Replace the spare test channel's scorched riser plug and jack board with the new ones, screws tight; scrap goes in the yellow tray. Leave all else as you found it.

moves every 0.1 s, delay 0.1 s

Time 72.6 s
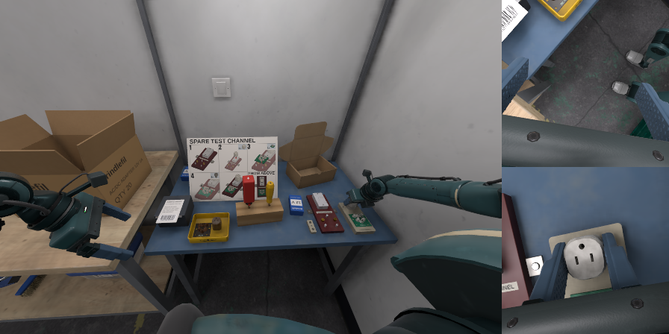C536 R608640381498590545600500504035e614549295 L422592311539589524553500415110e375575234

R500486500
R497485501
R491485503
R478486507
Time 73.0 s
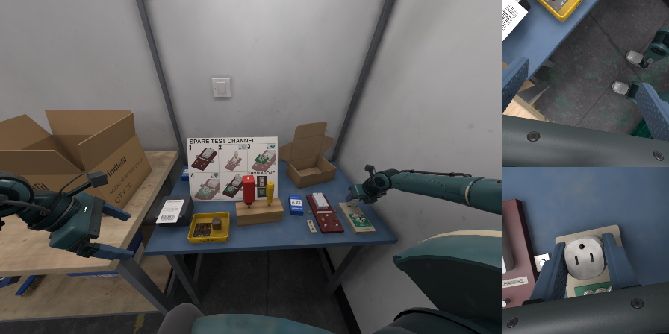C536 R608634381498589545600500504035e616547292 L422592311539589524553500415110e375575234

R465487512
R454490515
R449493517
R453498515
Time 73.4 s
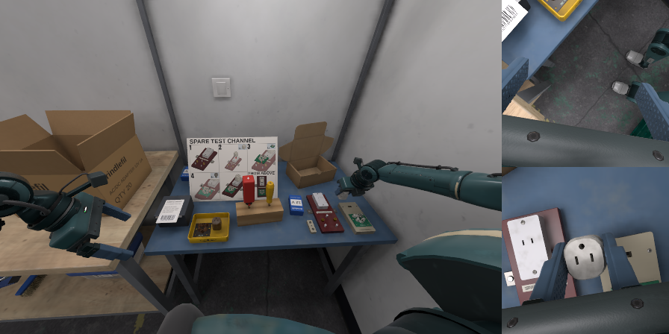C536 R594628386498590544600500504035e614548296 L422592311539589524553500415110e375575234

R462503512
R477509507
R489512504
R496509501
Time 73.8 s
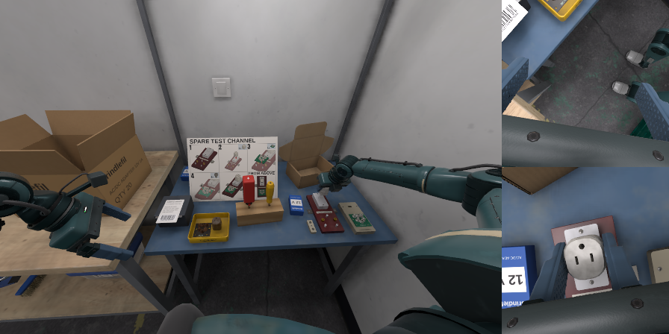C536 R578629391499590544600500504035e607551304 L422592311539589524553500415110e375575234

hold
hold
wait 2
R500501500
R500502500499500500500
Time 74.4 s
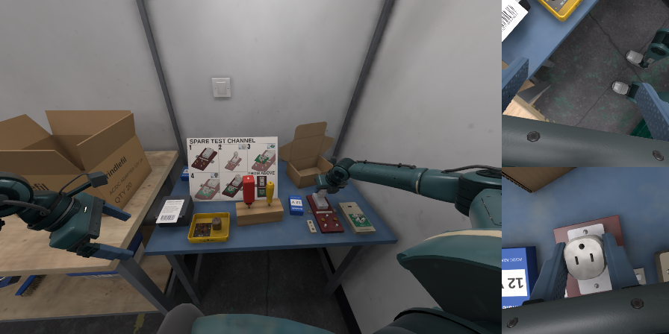C536 R577631391498590545600500504035e606552305 L422592311539589524553500415110e375575234

R500504500
R500504500
R500504500
R500504500
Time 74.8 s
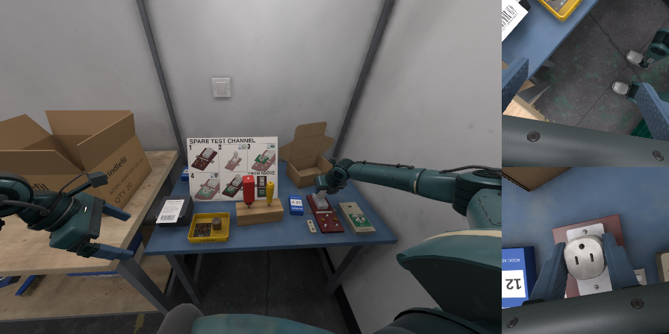C536 R577633391498590544600500504035e606553305 L422592311539589524553500415110e375575234

hold
R500501500
hold
hold
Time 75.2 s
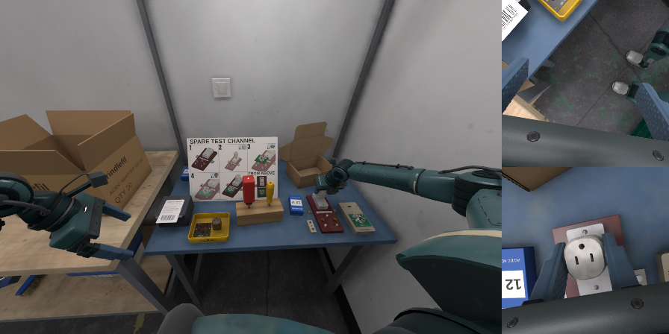C536 R577633392498590544600500504035e606553305 L422592311539589524553500415110e375575234

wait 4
R500503500
R500505499
hold
R500501500
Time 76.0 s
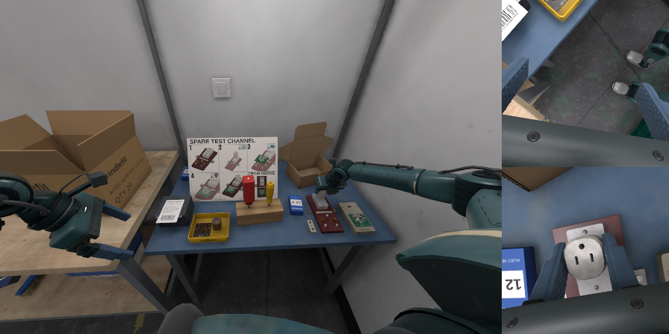C536 R577633392498590544600500504035e606553305 L422592311539589524553500415110e375575234

hold
hold
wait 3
R500498500
R500495500
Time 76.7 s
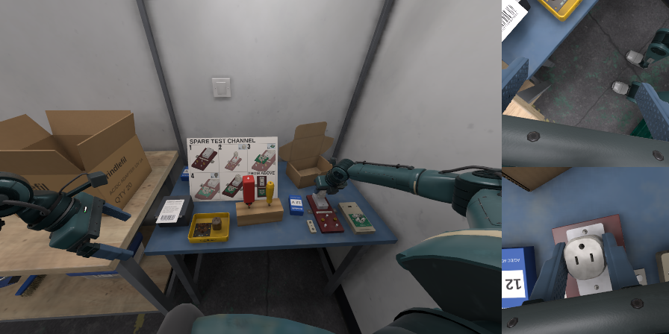C536 R577633392498590544600500504035e606553305 L422592311539589524553500415110e375575234

hold
hold
hold
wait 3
R500502500
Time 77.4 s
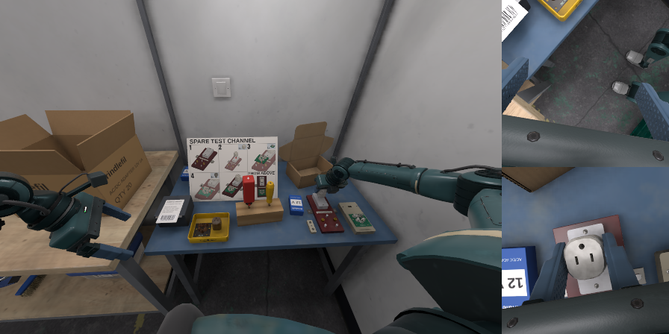C536 R577631392498590544600500504035e606553305 L422592311539589524553500415110e375575234

R500504500
R500504500
R500504500
R500504500
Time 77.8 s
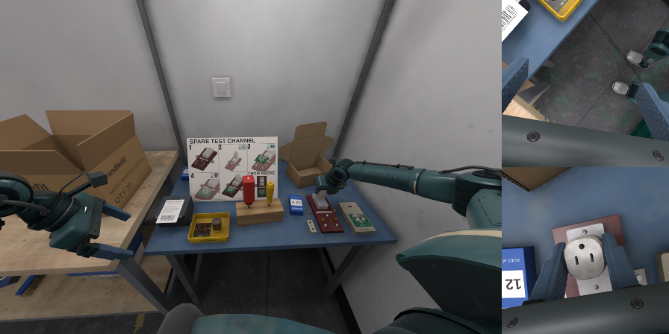C536 R577633392498590544600500504035e606553305 L422592311539589524553500415110e375575234

R500500500
hold
hold
hold
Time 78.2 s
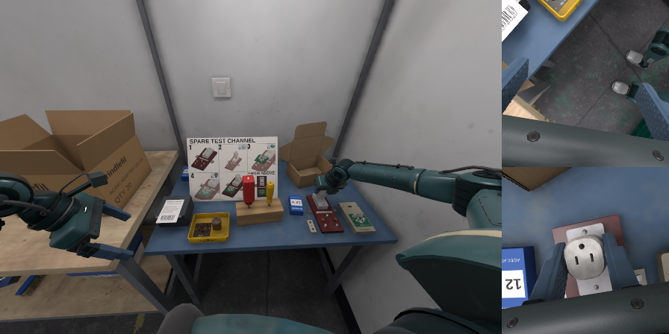C536 R577633392498590544600500504035e606553305 L422592311539589524553500415110e375575234

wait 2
R500501500
R500503500
R500504499
hold
R500501500
hold
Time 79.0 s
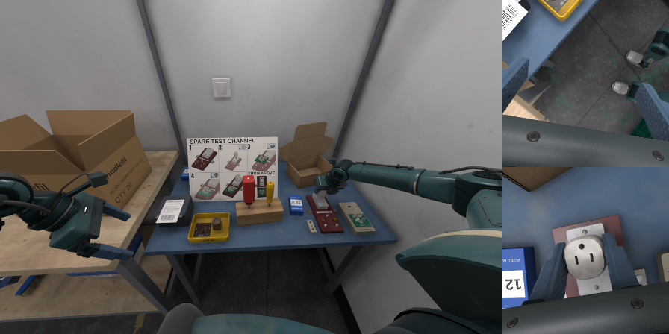C536 R577633392498590544600500504035e606553305 L422592311539589524553500415110e375575234

hold
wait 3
R500498500
R500495500
hold
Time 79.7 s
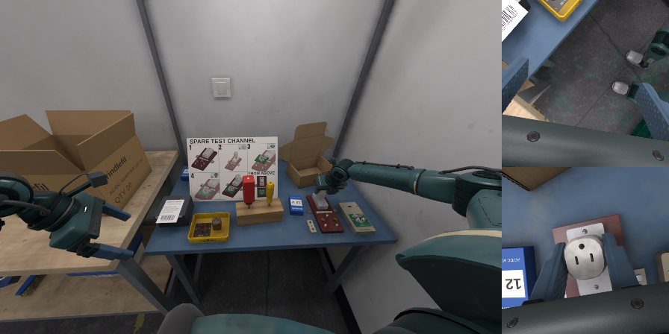C536 R577633391498590544600500504035e606553305 L422592311539589524553500415110e375575234

hold
hold
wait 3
R500502500
R500504500
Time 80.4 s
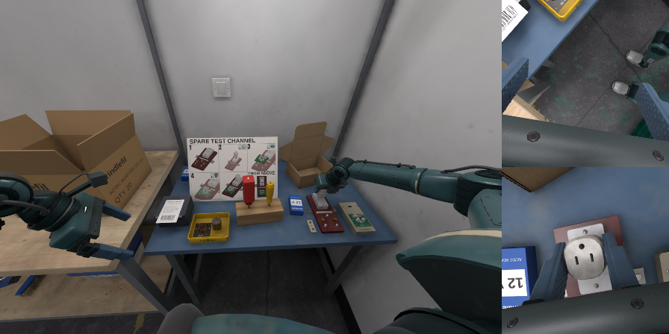C536 R577631392498590544600500504035e606553305 L422592311539589524553500415110e375575234

R500505500
R500504500
R500504500
R500505500
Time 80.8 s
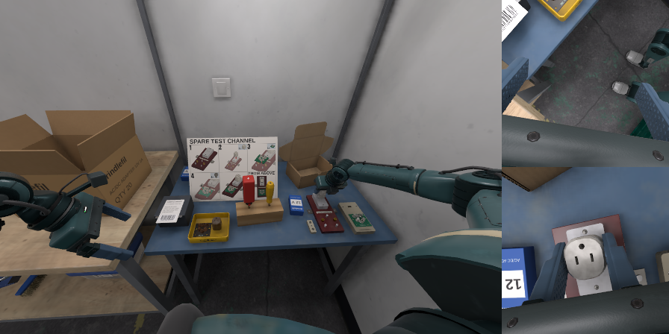C536 R577633392498590544600500504035e606553305 L422592311539589524553500415110e375575234

R500500500
hold
hold
hold
hold
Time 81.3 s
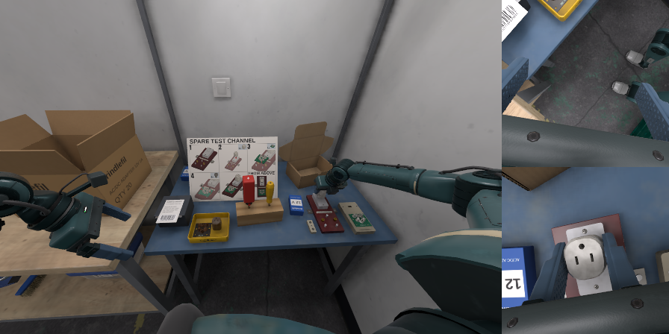C536 R577633391498590544600500504035e606553305 L422592311539589524553500415110e375575234

hold
R500501500
R500503500
R500505500
hold
R500498501
hold
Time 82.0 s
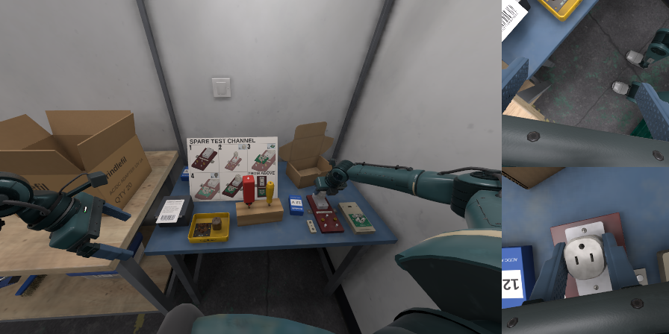C536 R577634391498590543600500504035e605554305 L422592311539589524553500415110e375575234

hold
hold
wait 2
R500497501
R500494501
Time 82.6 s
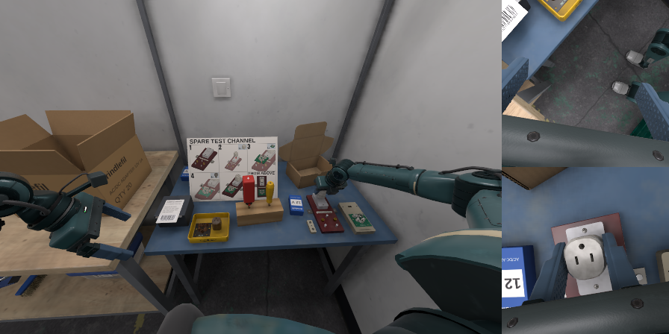C536 R577633391498590543600500504035e606553305 L422592311539589524553500415110e375575234

R500495500
hold
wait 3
R500501500
R500503500
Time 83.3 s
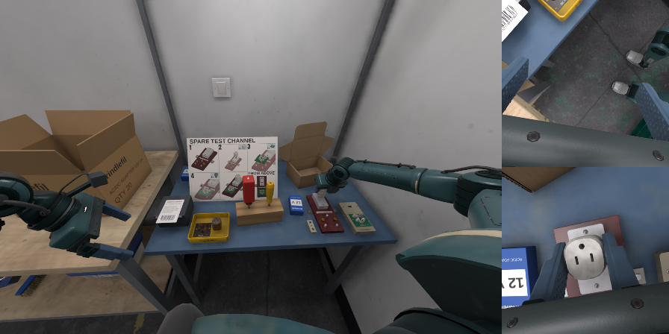C536 R577631392498590544600500504035e606553305 L422592311539589524553500415110e375575234

R500504499
R500504499
R500504500
R500504500
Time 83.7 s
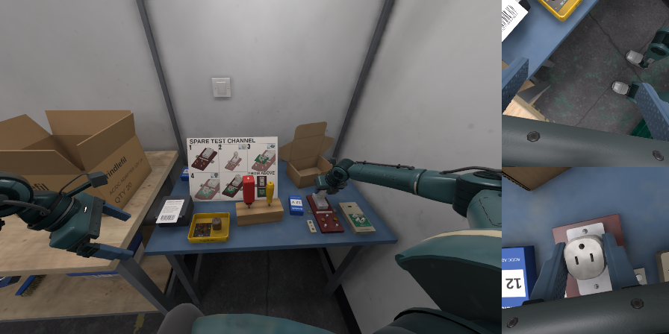C536 R577633391498590544600500504035e606553305 L422592311539589524553500415110e375575234

R500504500
R500499501
hold
hold
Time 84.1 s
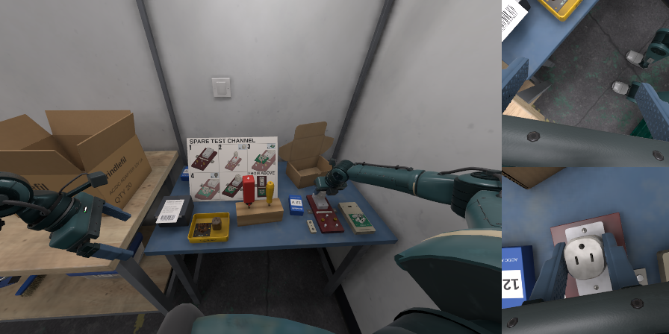C536 R577634391498590543600500504035e606554305 L422592311539589524553500415110e375575234

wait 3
R500500501
R500502501
R500503501
hold
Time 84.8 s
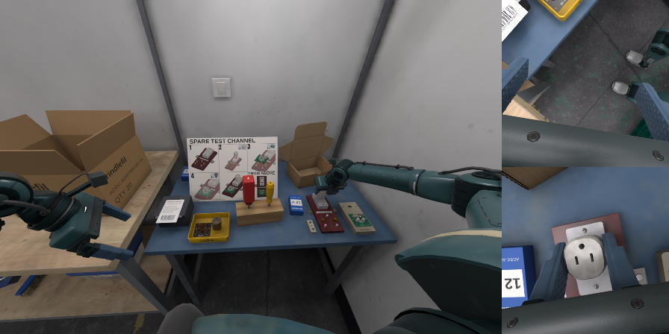C536 R577633391498590543600500504035e606554305 L422592311539589524553500415110e375575234

hold
hold
R500505501
R500509501
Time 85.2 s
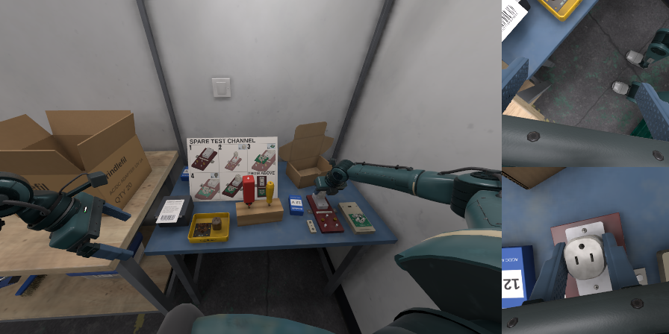C536 R577634391498590543600500504035e606554305 L422592311539589524553500415110e375575234

R500511501
R500510501
R500511501
R500515501
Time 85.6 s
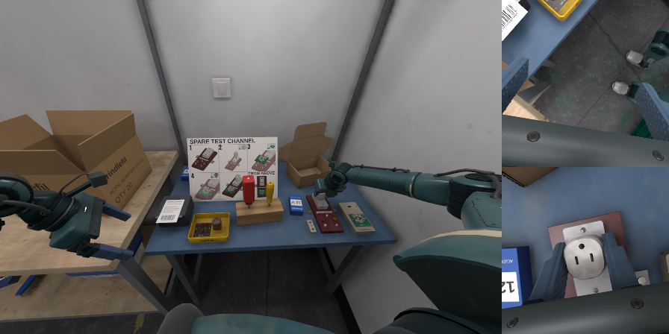C536 R577637392498590544600500504035e605555306 L422592311539589525553500415110e375575235

hold
R500514501499500499500
hold
hold
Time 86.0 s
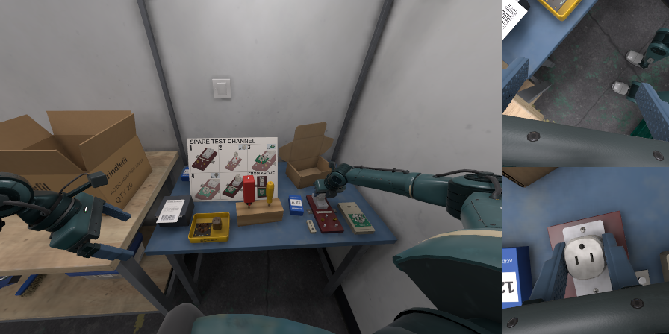C536 R577637392498589545600500504035e605555306 L422592311539589525553500415110e375575235

hold
R500510501
R500506501
R500502500500500500500
R500499500
R500498500
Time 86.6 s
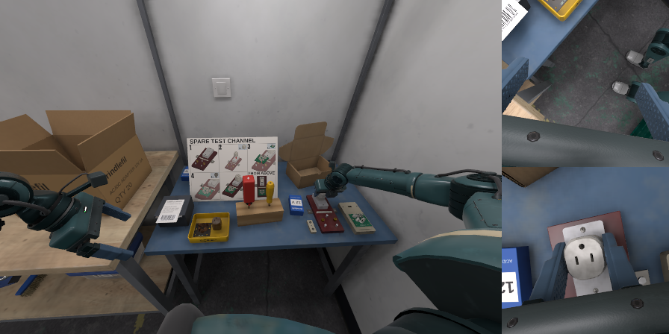C536 R577637391498589545600500504035e605555305 L422592311539589524553500415110e375575234

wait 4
R500500500
hold
hold
hold
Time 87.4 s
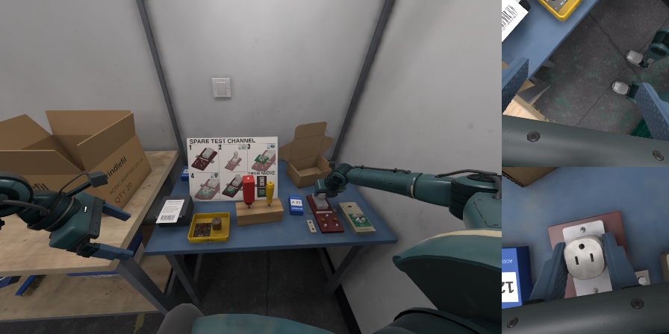C536 R577637391498589545600500504035e605555305 L422592311539589524553500415110e375575234

R500500500500500500513
hold
R500500499
hold
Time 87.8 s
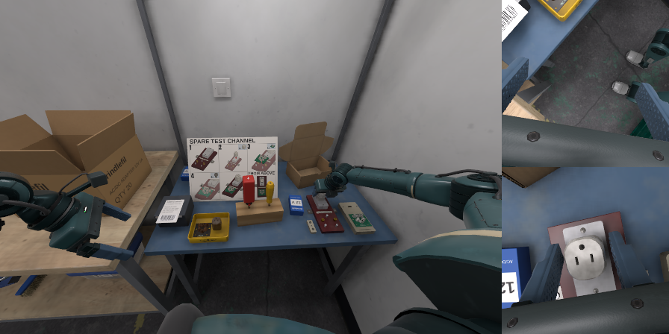C536 R577636391498589545600500504048e605555305 L422592311539589524553500415110e375575234

hold
hold
R500487494
R501474488
R502470486
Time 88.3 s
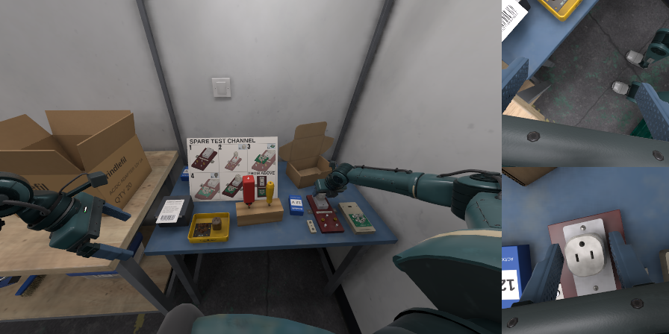C536 R577634390498590545600500504048e607554304 L422592311539589524553500415110e375575234

R503474485500500500504
R511481480
R522487473
R533495466499500500500
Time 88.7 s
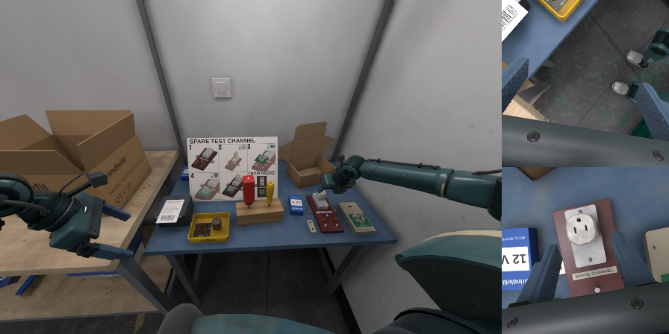C536 R579623382499589545600500504052e614548296 L422592311539589524553500415110e375575234

R539500461
R543504460
R543507461499500500500
R538510467
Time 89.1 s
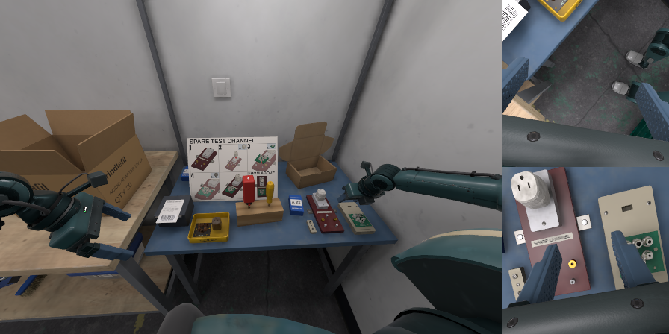C536 R595622366499590544600500504052e622539280 L422592311539589524553500415110e375575234

R531513476
R520515488
R509515498
R503510502
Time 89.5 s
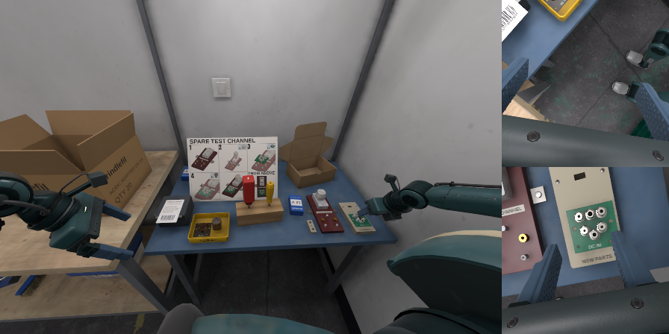C536 R609628356499590544600500504052e624534273 L422592311539589524553500415110e375575234

hold
hold
hold
R500510504
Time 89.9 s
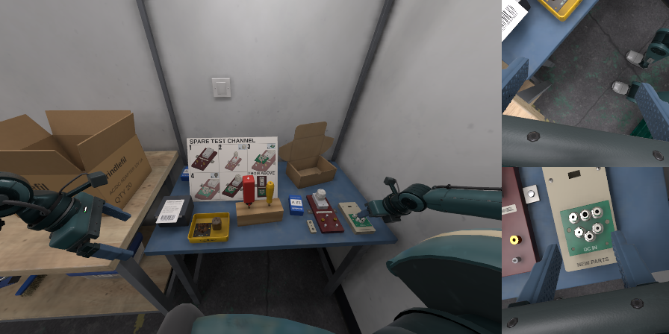C536 R610630356499590544600499504052e624535274 L422592311539589524553500415110e375575234

R501519509
R502522510
R502519508
R501516505500500500500
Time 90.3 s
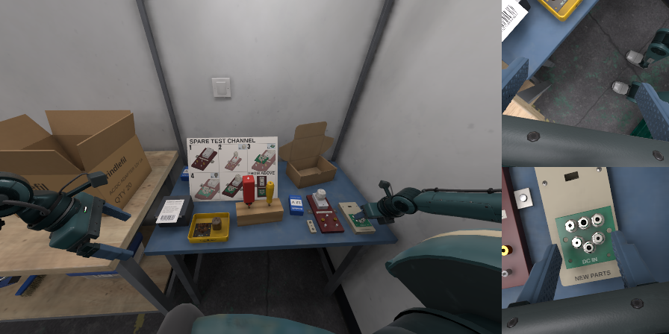C536 R610638360499590543600500504052e622539279 L422592311539589524553500415110e375575234

R500512503
R500507502
hold
hold
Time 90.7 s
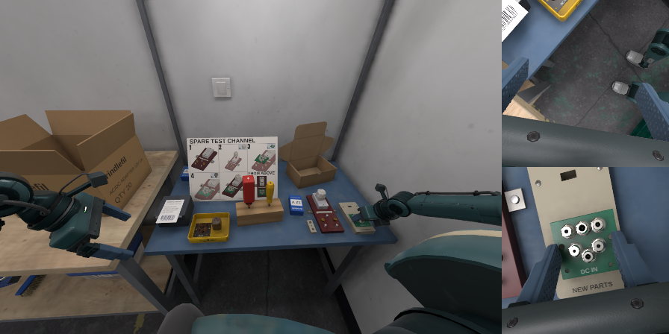C536 R610642361498590544600500504052e621542283 L422592311539589524553500415110e375575234

R500500500500500500460
R500500500500500500460
R500500500500500500460
R500500500500500500460
hold
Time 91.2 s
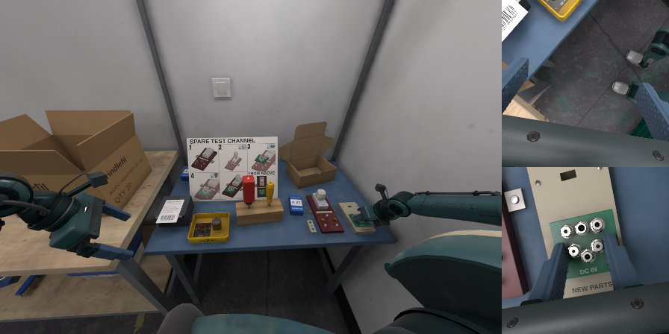C536 R610642361498590544600500504036e621542283 L422592311539589524553500415110e375575234

hold
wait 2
R500491500
R499483500
R490480500
